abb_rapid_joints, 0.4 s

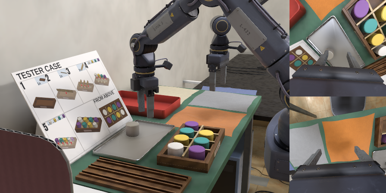R joints -10 23 1 111 -26 52 28, 412 -170 128, 0 0 -100, 0 100 0, 110. L joints -16 46 -11 80 -14 58 69, 548 150 96, -1 0 -100, -80 59 1, 61. Torso joints 493. Base. Camera -7 1102 472, 48 -83 -28, -87 -50 -2
T_ROB_R: MoveAbsJ [-10.1,23.4,0.9,111.3,-25.7,52.1,28.1], vmax, fine, tool0;
T_ROB_R: g_MoveTo 110.0;
T_ROB_L: MoveAbsJ [-15.7,46.1,-11.5,80.4,-13.6,58.1,68.7], vmax, fine, tool0;
T_ROB_L: g_MoveTo 61.0;
Set_torso [493.4];
Set_base [0.0,0.0,0.0];

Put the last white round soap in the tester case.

T_ROB_L: MoveAbsJ [-12.6,53.8,-10.9,67.2,-12.5,62.5,65.5], vmax, fine, tool0;
Set_base [0.2,-0.1,0.0];
